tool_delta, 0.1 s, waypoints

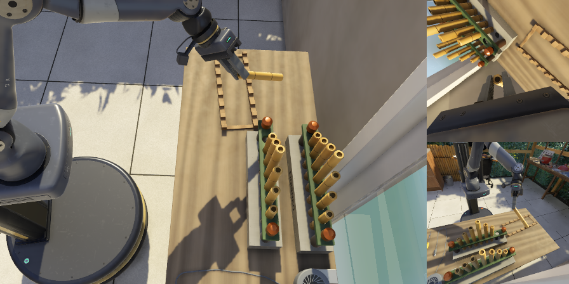R 88 675 535, 64 70 -31, -55 70 47, 20. Base. Camera 903, 3 89 45, 100 -3 0

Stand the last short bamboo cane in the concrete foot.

R508442498497515459480 B500499500
